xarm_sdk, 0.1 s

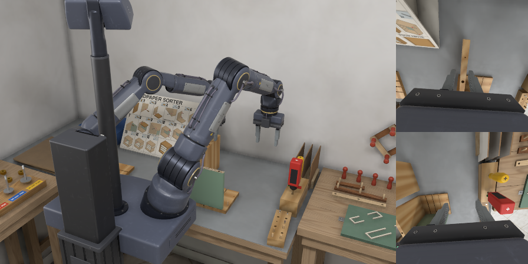R 500 -365 262, 0 0 -100, 0 -100 0, 64. L 566 -94 192, 0 1 -100, 0 -100 -1, 30. Base. Camera -960 -765 1019, 81 39 -43, 43 -90 0
right.set_servo_cartesian([500.3, -365.3, 262.1, -180.0, 0.0, -0.2])
right.set_gripper_position(497)
left.set_servo_cartesian([565.9, -94.0, 191.9, -179.6, 0.2, 0.1])
left.set_gripper_position(233)
base.move(0.0, 0.0, 0.0)

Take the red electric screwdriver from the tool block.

right.set_servo_cartesian([482.6, -429.1, 271.1, -180.2, 0.1, -0.3])
left.set_servo_cartesian([566.4, -96.2, 188.1, -179.8, 0.0, 0.5])
base.move(0.0, -0.1, 0.0)
